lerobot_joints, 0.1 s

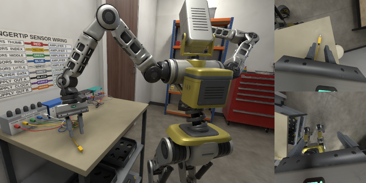R joints 151 47 -108 114 -42 100 -115, 290 -180 352, 0 0 -100, 0 -100 0, 110. L joints 13 139 -105 109 147 -40 136, -75 557 74, -27 -15 -95, -49 87 0, 29. Torso joints 373. Base. Camera -596 425 388, 94 -20 -27, -20 -98 4
{"right_j1.pos": 151.3, "right_j2.pos": 47.4, "right_j3.pos": -107.8, "right_j4.pos": 114.2, "right_j5.pos": -41.7, "right_j6.pos": 100.5, "right_j7.pos": -115.1, "right_grip.pos": 100, "left_j1.pos": 13.0, "left_j2.pos": 139.4, "left_j3.pos": -104.6, "left_j4.pos": 108.7, "left_j5.pos": 147.1, "left_j6.pos": -39.9, "left_j7.pos": 135.7, "left_grip.pos": 26, "t1.pos": 373.4, "forward.pos": 0.0, "left.pos": 0.0, "turn_left.pos": 0.0}

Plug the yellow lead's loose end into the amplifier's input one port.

{"right_j1.pos": 151.2, "right_j2.pos": 47.5, "right_j3.pos": -107.8, "right_j4.pos": 114.2, "right_j5.pos": -41.7, "right_j6.pos": 100.5, "right_j7.pos": -115.1, "right_grip.pos": 100, "left_j1.pos": 13.8, "left_j2.pos": 137.3, "left_j3.pos": -106.4, "left_j4.pos": 108.2, "left_j5.pos": 148.1, "left_j6.pos": -38.4, "left_j7.pos": 137.3, "left_grip.pos": 26, "t1.pos": 373.5, "forward.pos": 0.0, "left.pos": 0.0, "turn_left.pos": 0.0}
